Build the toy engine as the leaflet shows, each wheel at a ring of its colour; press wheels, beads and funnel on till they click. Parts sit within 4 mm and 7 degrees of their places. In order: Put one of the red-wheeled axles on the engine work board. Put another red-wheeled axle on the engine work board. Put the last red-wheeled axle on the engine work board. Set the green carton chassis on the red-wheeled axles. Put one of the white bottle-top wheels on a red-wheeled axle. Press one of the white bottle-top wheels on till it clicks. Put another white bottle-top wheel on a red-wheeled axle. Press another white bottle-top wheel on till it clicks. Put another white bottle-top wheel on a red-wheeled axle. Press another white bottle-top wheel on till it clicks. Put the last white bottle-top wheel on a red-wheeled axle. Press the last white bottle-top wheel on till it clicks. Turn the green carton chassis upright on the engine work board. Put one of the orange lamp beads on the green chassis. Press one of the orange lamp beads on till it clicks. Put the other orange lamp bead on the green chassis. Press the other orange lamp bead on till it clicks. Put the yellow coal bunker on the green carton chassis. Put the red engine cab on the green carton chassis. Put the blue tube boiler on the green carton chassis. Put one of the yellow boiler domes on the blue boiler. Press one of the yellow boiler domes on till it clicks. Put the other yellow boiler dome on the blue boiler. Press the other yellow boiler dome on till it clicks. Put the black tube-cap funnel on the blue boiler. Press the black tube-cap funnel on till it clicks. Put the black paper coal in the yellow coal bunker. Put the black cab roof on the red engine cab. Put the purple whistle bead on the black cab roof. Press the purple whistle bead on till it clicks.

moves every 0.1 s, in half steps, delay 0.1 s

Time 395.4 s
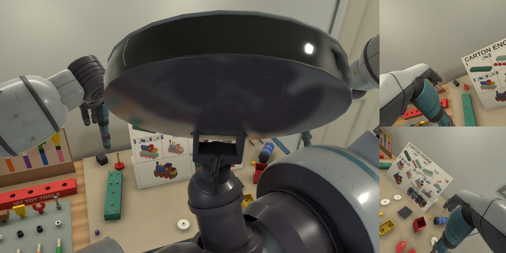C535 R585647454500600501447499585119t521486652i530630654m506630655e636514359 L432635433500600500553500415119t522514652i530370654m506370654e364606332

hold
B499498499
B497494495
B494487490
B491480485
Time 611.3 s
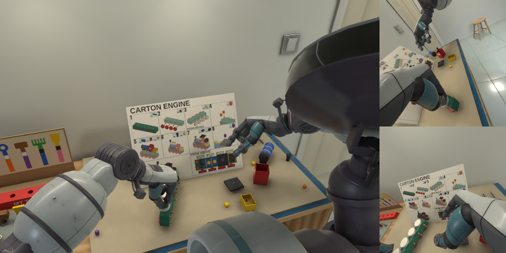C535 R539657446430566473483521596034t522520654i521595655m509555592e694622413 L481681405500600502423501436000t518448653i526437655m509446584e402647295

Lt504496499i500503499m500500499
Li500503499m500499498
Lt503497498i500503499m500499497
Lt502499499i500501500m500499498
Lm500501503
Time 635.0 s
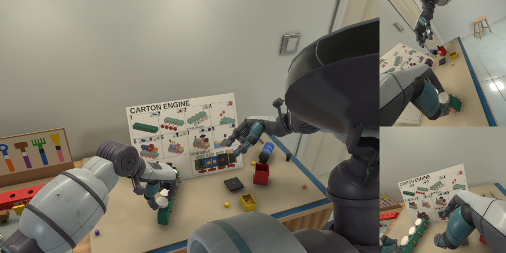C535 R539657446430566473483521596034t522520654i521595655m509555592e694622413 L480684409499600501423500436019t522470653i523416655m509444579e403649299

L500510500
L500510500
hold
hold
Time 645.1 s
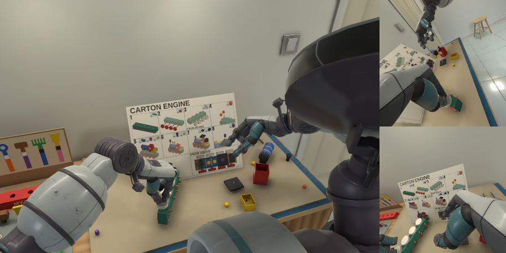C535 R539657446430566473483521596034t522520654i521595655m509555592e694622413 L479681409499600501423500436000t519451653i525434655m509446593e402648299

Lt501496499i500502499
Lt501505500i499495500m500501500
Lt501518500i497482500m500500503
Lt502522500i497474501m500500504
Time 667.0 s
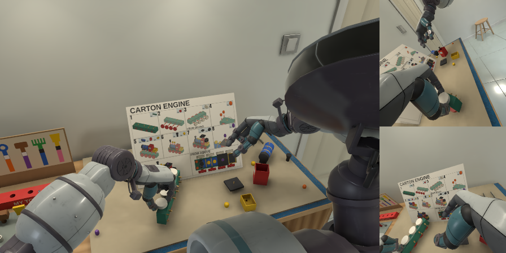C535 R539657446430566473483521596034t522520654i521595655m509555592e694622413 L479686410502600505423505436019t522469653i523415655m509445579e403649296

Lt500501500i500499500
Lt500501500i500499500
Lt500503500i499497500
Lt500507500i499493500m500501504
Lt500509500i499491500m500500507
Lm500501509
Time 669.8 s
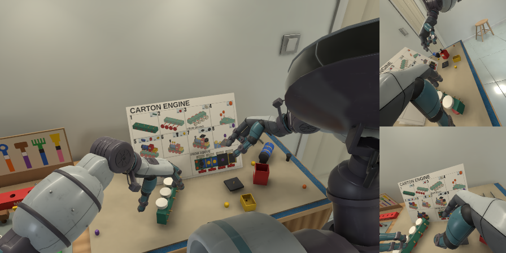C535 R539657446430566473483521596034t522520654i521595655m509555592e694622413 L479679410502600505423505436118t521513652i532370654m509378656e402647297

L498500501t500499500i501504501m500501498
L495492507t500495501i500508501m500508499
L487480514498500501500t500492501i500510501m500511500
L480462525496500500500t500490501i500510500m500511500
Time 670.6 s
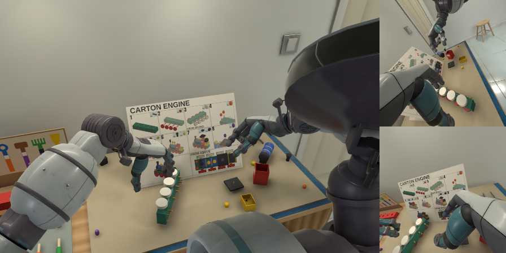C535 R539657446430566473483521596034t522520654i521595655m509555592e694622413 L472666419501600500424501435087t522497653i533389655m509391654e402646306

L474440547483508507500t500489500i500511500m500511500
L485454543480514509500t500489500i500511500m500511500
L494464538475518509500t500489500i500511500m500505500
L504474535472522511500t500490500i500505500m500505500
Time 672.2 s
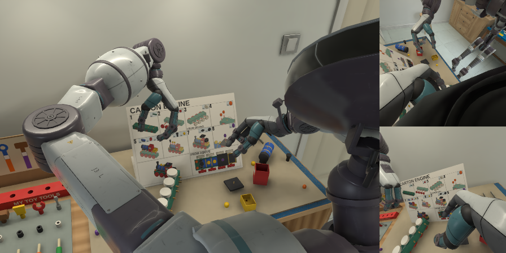C535 R539657447430566473483521596034t522520654i521595655m509555592e694621413 L471641444456569443412453510046t522475653i533409654m509409654e432596378

L510500485503510494500e492484491
L511502471515506487500e461498460
L511508459523502480500
L512510452529500474500
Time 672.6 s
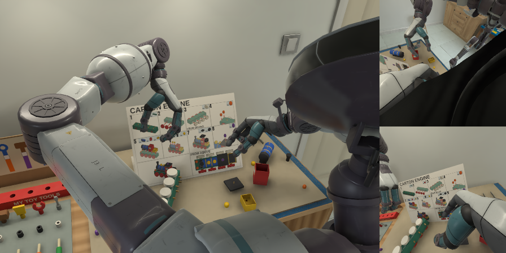C535 R539657446430566473483521596034t522520654i521595655m509555592e695621413 L473642440458575449410458512046t522475653i533409654m509409654e430593375

L513510449531498473500
L513510449531498473500
L513512449531498473500e437528409
L513512449531496473500e439526401
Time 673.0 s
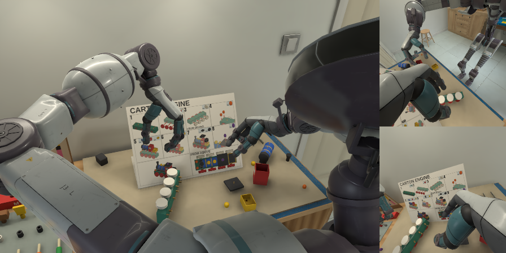C535 R539657446430566473483521596034t522520654i521595655m509555592e695621413 L477645430475592470403475504046t522475653i533409654m509409654e412599354

L512514447531496473500e444530396
L513518449530498472500e452534399
L510526453526500474500
L509540463522504478500
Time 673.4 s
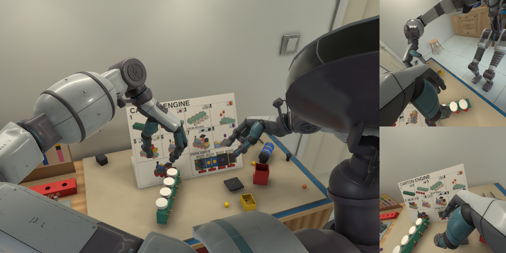C535 R539657446430566473483521596034t522520654i521595655m509555592e695621413 L480649420493599491400492499046t522475653i533409654m509409654e402605334

L507560471516510484500
L505580481510514490500
L504592491506518494500e499540489
L501592497502518499500e504532507
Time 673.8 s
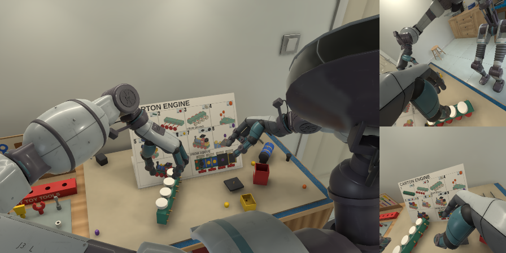C535 R539657446430566473483521596034t522520654i521595655m509555592e695621413 L482662416500600499400500507046t522475653i533409654m509409654e400612327

L501582502500516500500e506526515
L501564502500510500500
L500544500500506500500
L499522498500504500500
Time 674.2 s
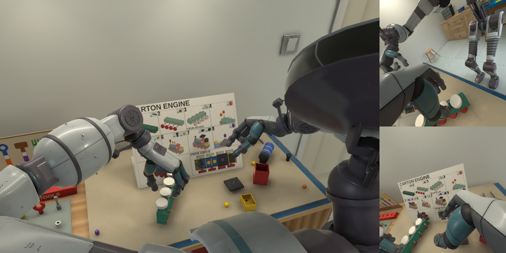C535 R539657446430566473483521596034t522520654i521595655m509555592e695621413 L482678416501600500401501517046t522475653i533409654m509409654e401619329

L501510497
hold
L501500502
hold
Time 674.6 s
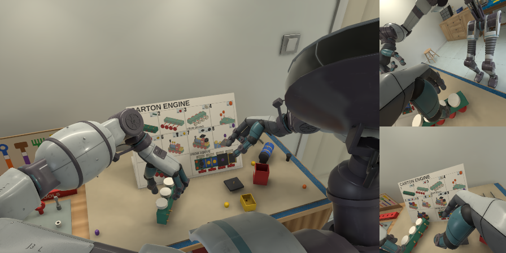C535 R539657446430566473483521596034t522520654i521595655m509555592e695621413 L482680416501600499402501518046t522475653i533409654m509409654e401620329

hold
L497508499
L497518499498500501500
L497530499
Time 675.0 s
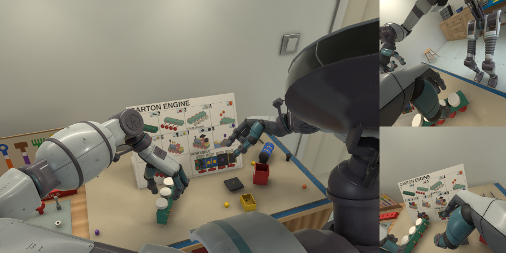C535 R539657446430566473483521596034t522520654i521595655m509555592e695621413 L482681416500600499402501518046t522475653i533409654m509409654e401620329

L498534501
L498536501
L498534501
L500524500
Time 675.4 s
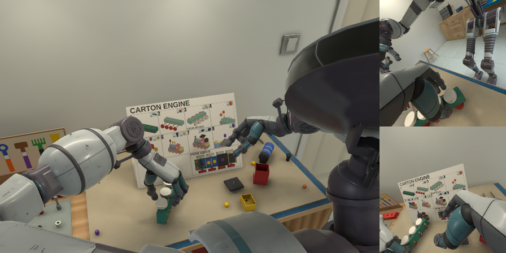C535 R539657446430566473483521596034t522520654i521595655m509555592e695621413 L481689416500600499402500518046t522475653i533409654m509409654e402624330

L500514500
L500506500
hold
hold
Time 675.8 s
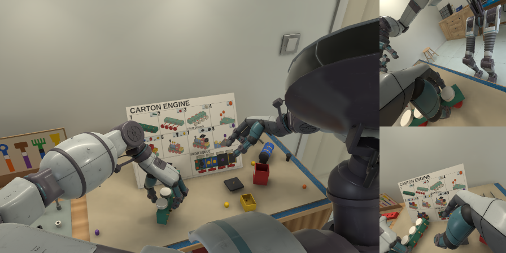C535 R539657446430566473483521596034t522520654i521595655m509555592e695621413 L481691416500600499402500518046t522475653i533409654m509409654e402625330

Ri500501500 Lt500498500i500501500m500502500
Rt500496500i500504500 Lt500495500i500504500m500505500
Lt500495500
Lt500495500i500504500m500505500
Lt500496500i500504500m500505500
Lt500496500i500504500m500505500
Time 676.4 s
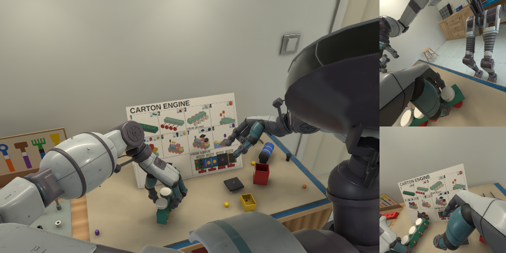C535 R539657446430566473483521596039t522517654i521599655m509555592e695621413 L481691416500600499402500518034t522469653i533414654m509415654e402625330

Lt500496500i500504500m500505500
Lt500496500i500504500m500505500
Lt500501500i500504500m500501500
Li500504500
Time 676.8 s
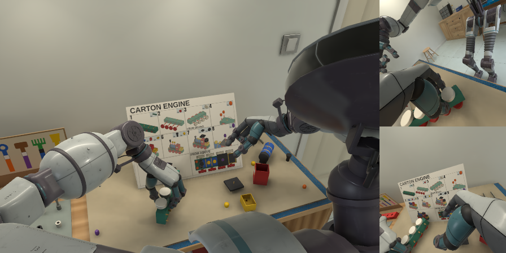C535 R539657446430566473483521596039t522517654i521599655m509555592e695621413 L481691416500600499402500518028t522467654i533418654m509419655e402625330

Li500504500m500499499
Lt500498499i500499500m500501499
Lt500492499i500500499m500504499
Lt501488498i500503499m500506499
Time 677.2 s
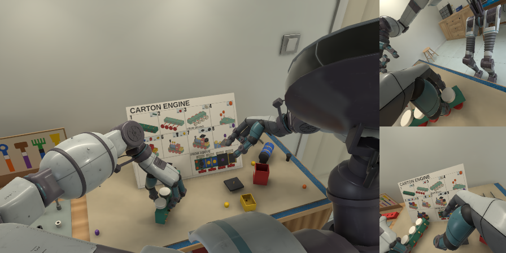C535 R539657446430566473483521596039t522517654i521599655m509555592e695621413 L481691416500600499402500518028t522468653i534420655m509419654e402625330

R500498500 Lt501487498i499505499
R500492500504498500500 L500490500499500498500t501489497i499506499m499506498e499490503
R500482500508494502500 L498478501496500498500m499507498
R500468500515490506500 L495458507492500491500
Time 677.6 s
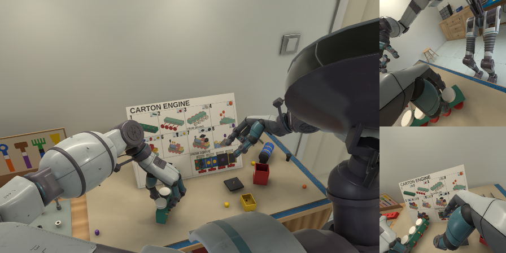C535 R539655446430567474481518596039t522517654i521599655m509555592e695621413 L481689416501600498402502518025t522465653i533420654m509420655e402623330

R499456498520488507500 L494442513486498483500
R496448498526486506500 L490428519480498477500
R488444495530482508500 L490426522478498473500e510492529
R477450492533480509500 L489426525476498470500e511492531
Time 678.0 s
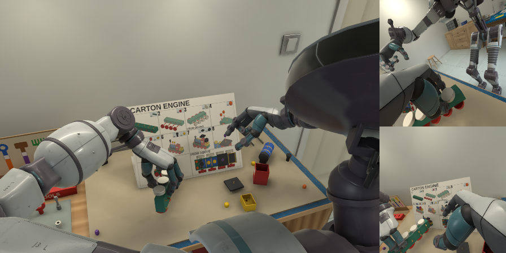C535 R538646446430568478472502596039t522517654i521599655m509555592e696619412 L480677418514598487403516516025t522466653i533420654m509420655e403623332

R465462490534480511500 L488426523476498470500
R450476485534480511500 L490428522474498471500
R439486482533480509500e464518530 L489428520474498471500
R434492480533480509500 L490428522474498471500
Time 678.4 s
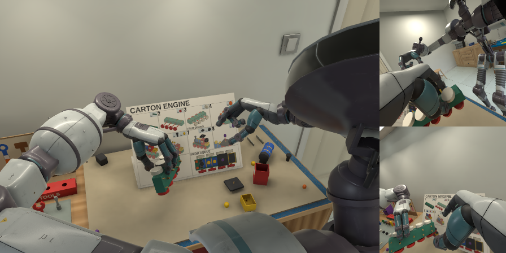C535 R529639444428568484459477588039t522517654i521599655m509555592e694620414 L479661422535589471408539509025t522466653i533420654m509420655e405623339

R431494479534480511500 L490430522474496471500e514504529
R431494479534478511500 L491434521476498470500e516510528
R431494479533480509500 L492440518478498473500e517528522
R430496482533480509500 L494454513482498480500t499489498e516536516
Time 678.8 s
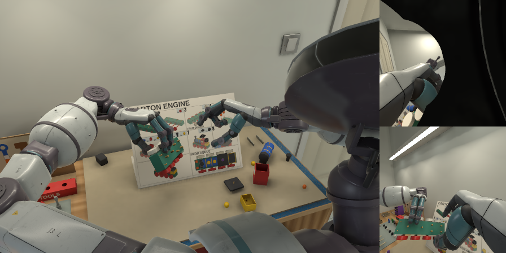C535 R515637440426567490448454572039t522517654i521599655m509555592e684626421 L477645426553573457419558499025t522466653i533420654m509420655e408624344

R432498481531480510500 L495472507488498486500e511530507
R437498483527484510500 L499484503493500492500e507520505
R447502484520488507500 Le506516503
R460506490515492506500
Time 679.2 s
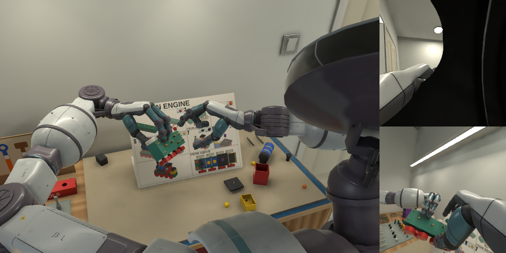C535 R499637436424564494443437552039t522517654i521599655m509555592e669634428 L477639428559565452424565494025t522466653i533420654m509420655e411631347

R472506495509494504500 L500498500
R485508497
R493504499
R499502498500500500500
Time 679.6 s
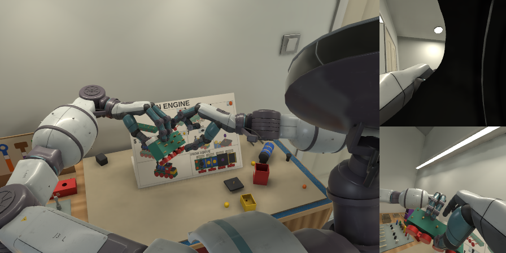C535 R495638435423563495442434548039t522517654i521599655m509555592e666636429 L477639428559565452424565494025t522466653i533420654m509420655e411631347

hold
hold
hold
R497506502500502500500
R493512504497504499500
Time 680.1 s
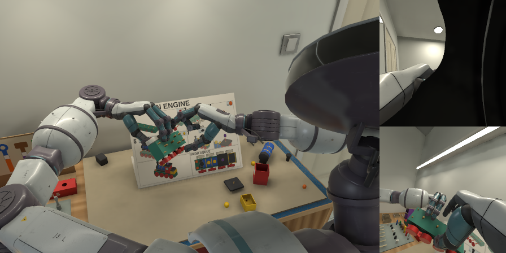C535 R495638435423563495442434548039t522517654i521599655m509555592e666636429 L477639428559565452424565494025t522466653i533420654m509420655e411631347

R487518505497504499500
R481520504498504501500
R479520500
R481516499500502500500
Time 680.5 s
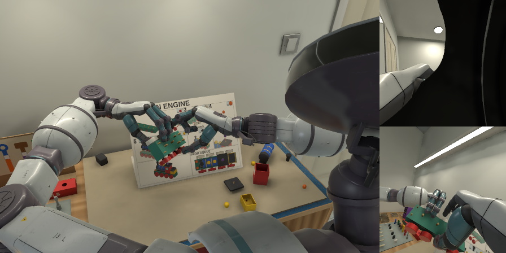C535 R493642436423563496444434550039t522517654i521599655m509555592e663641429 L477639428559565452424565494025t522466653i533420654m509420655e411631347

R486510499
R490508499
hold
hold
